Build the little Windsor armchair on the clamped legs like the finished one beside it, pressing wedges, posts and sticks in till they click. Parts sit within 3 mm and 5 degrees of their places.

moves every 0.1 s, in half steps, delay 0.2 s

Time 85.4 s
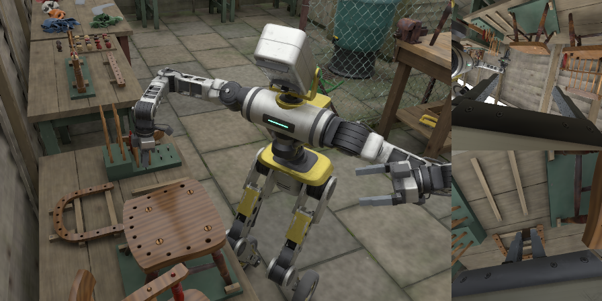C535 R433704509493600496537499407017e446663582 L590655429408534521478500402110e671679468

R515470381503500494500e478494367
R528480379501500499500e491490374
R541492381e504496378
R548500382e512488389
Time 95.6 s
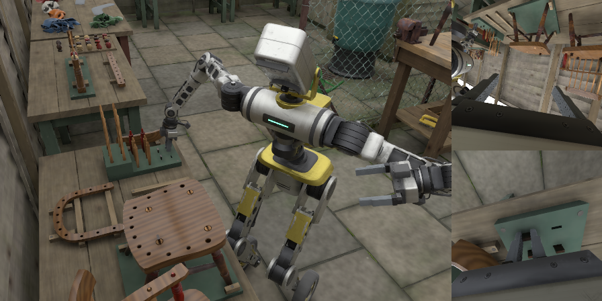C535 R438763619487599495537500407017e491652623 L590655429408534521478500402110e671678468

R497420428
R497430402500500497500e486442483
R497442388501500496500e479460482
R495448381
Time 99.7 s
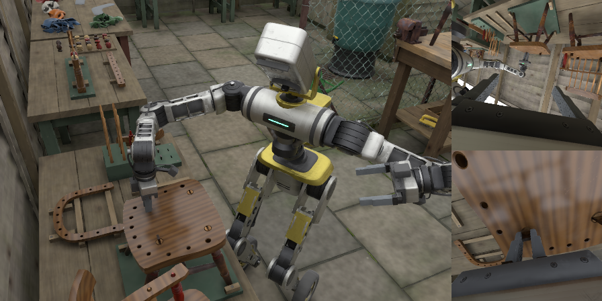C535 R445709461496600498537499407017e442667533 L591655429408534521478500402110e671678468

R500498500
R499494501
hold
hold
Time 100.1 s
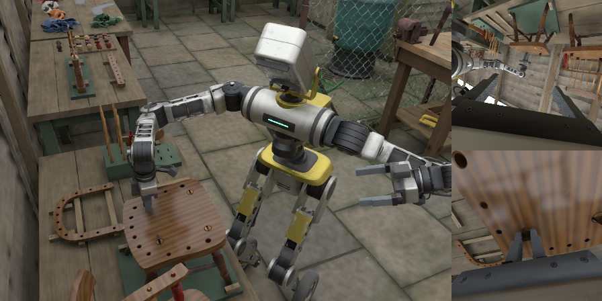C535 R445709461497600499537500407017e442667532 L590655429408534521478500402110e671678468

R500494500500500500500
R500500500
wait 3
R500500500500500500517
hold
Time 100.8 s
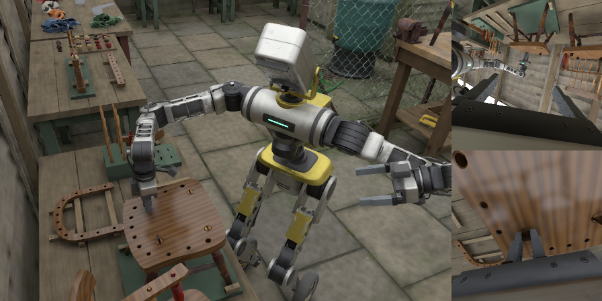C535 R445709461497600499537500407017e442667532 L591655429408534521478500402110e671678468

hold
hold
R500498500
R497478506
R492454514
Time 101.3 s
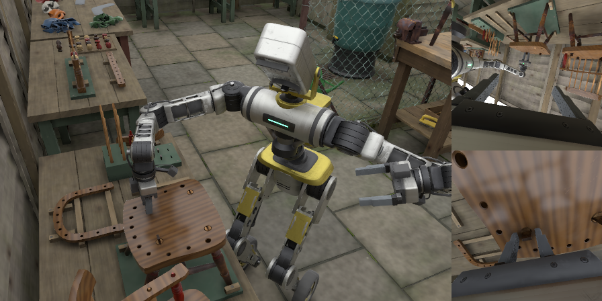C535 R445708461497600499537500407034e442667532 L590655429408534521478500402110e671678468

R480458547499500501500
R467478588
R464494612500500503500
R466502615499500504500
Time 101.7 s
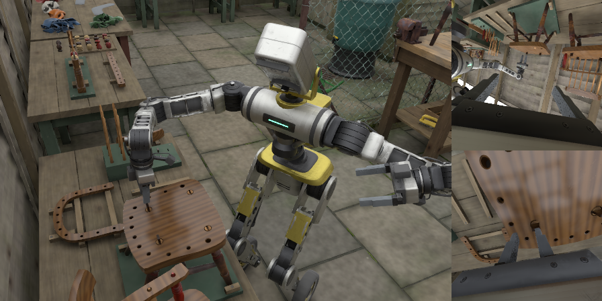C535 R441701472497600498537499407034e440664543 L591655429408534521478500402110e671678468

R474516616
R479528616500500503500
R486538615
R492546612
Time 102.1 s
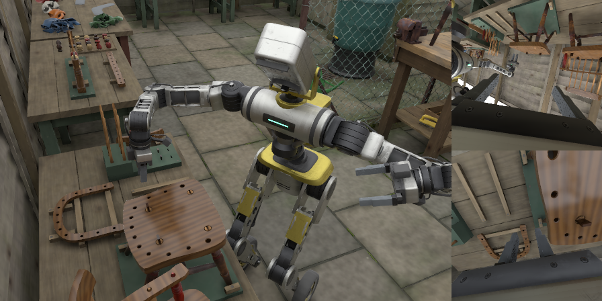C535 R436704498494600497537500407034e442662570 L590655429408534521478500402110e671678468

R493550610500500503500
R493550610
R493550610499500501500
R493550610499500501500e566448578
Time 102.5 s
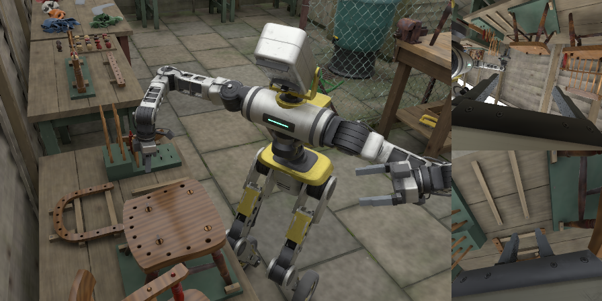C535 R435715522492600497538500407034e452653595 L591655429408534521478500402110e671678468

R493548613e566454564
R493548610500500503500e563456553
R493550610
R495552612
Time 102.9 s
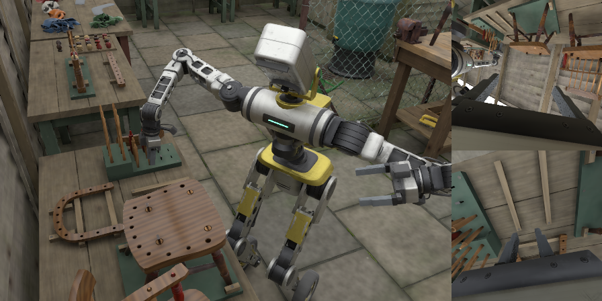C535 R434726547491599496538500407034e467642609 L591655429408534521478500402110e671678468

R493550610500500503500
R493548610
R493548610499500501500e528488514
R493550610499500501500e521500512
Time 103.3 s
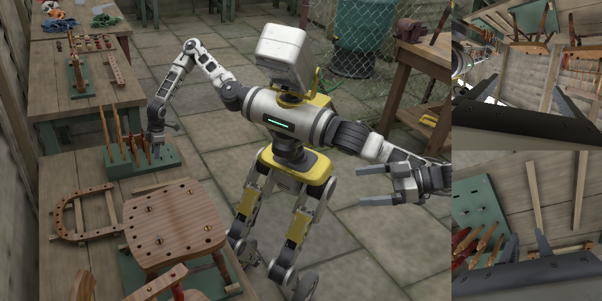C535 R433737571489599496538500407034e476635613 L591655429408534521478500402110e671678468

R495548603500500503500e514508511
R496546593e507516510
R497544572
R496542547
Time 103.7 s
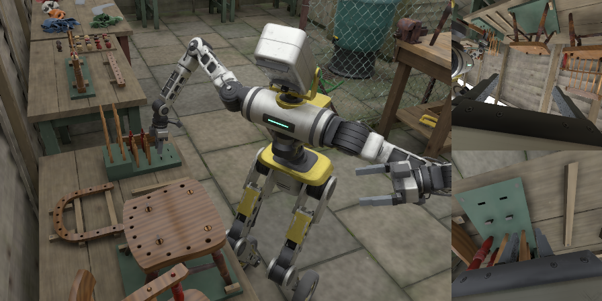C535 R433748595488599495537500407034e480637616 L591655429408534521478500402110e671678468

R496532524
R499520510500500503500
R501512501
R500506500500500500500
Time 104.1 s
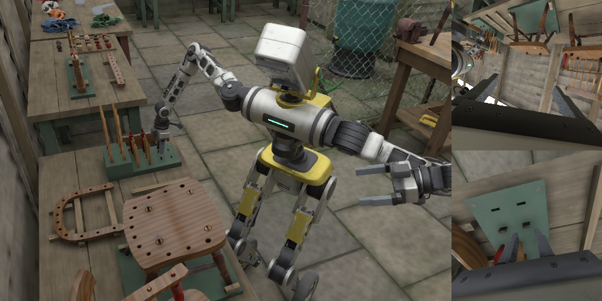C535 R432755601487599495538500407034e478641616 L590655429408534521478500402110e671678468

R500502500
hold
hold
R500500500
R500502500
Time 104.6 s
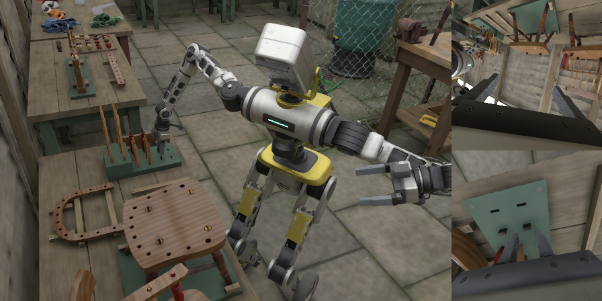C535 R433756601487599495538500407034e478641616 L591655429408534521478500402110e671678468

R500514500
R499530499
R499536499
R500530500
R501522501
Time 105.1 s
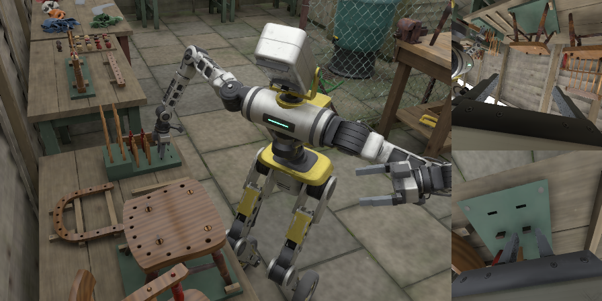C535 R432761601487599495537500407034e474645614 L590655429408534521478500402110e671678468

R501514499
R501508499
R500504500
hold
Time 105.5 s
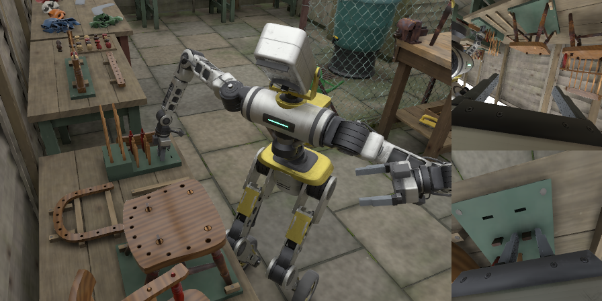C535 R433765601487599495538500407034e472646613 L590655429408534521478500402110e671678468

hold
R500500500500500500466
hold
hold
hold
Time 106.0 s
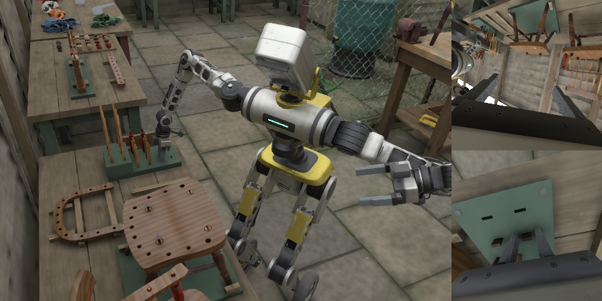C535 R433765601487599495538500407017e472647613 L591655429408534521478500402110e671678468

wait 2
R500472500
R503440494
R515420467501500499500
R523412436e537444508
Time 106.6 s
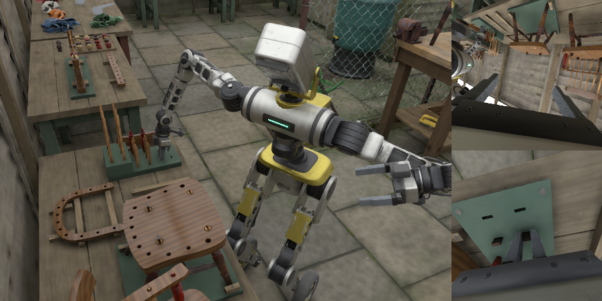C535 R433761601487599495537500407017e475642615 L590655429408534521478500402110e671678468

R530418412501500496500e531456505
R535428400
R538434395501500496500
R539434393
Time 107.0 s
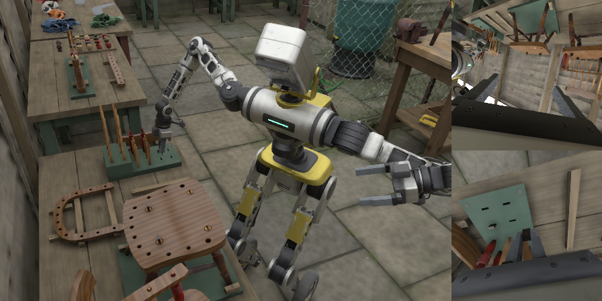C535 R438743586489599496537500407017e482632615 L591655429408534521478500402110e671678468

R539434393500500497500
R539434393499500496500e483514495
R539434393500500494500e467528491
R539432393
